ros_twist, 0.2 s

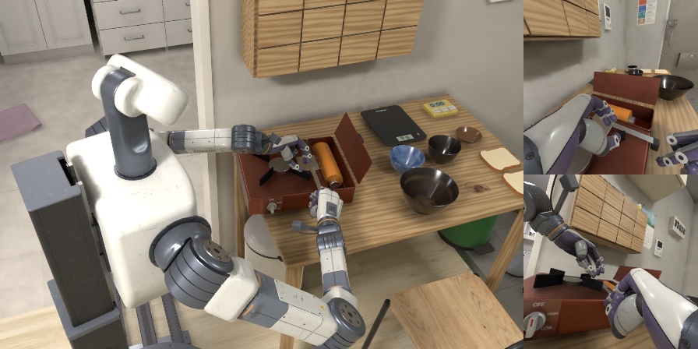R 582 102 75, 17 80 -57, 62 37 69, 0, tips 21 44 81, 17 47 124, 6 43 74, -10 40 66, -22 39 60. L 607 199 123, 40 -45 -80, -89 -41 -21, 21, tips 15 -30 124, 24 -66 125, 6 -66 125, -10 -40 65, -21 -39 59. Base. Camera -155 -775 1177, 40 63 -67, 86 -52 2

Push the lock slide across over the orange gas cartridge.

right_twist: {linear: {x: 0.034, y: 0.020, z: -0.025}, angular: {x: 0.00, y: 0.00, z: -0.04}}
right_gripper: {position: 0.000}
right_thumb: {thumb_x: 0.000, thumb_y: 0.000, thumb_z: 0.000}
right_index: {index_x: 0.000, index_y: 0.000, index_z: 0.000}
right_middle: {middle_x: 0.000, middle_y: 0.000, middle_z: 0.000}
right_ring: {ring_x: 0.000, ring_y: 0.000, ring_z: 0.000}
right_little: {little_x: 0.000, little_y: 0.000, little_z: 0.000}
left_twist: {linear: {x: 0.001, y: 0.000, z: -0.088}, angular: {x: 0.00, y: 0.00, z: 0.00}}
left_gripper: {position: 0.025}
left_thumb: {thumb_x: -0.003, thumb_y: 0.009, thumb_z: -0.001}
left_index: {index_x: 0.000, index_y: 0.000, index_z: 0.000}
left_middle: {middle_x: 0.000, middle_y: 0.000, middle_z: 0.000}
left_ring: {ring_x: 0.005, ring_y: 0.000, ring_z: 0.003}
left_little: {little_x: 0.000, little_y: 0.000, little_z: 0.000}
cmd_vel: {linear: {x: 0.000, y: 0.000}, angular: {z: 0.00}}
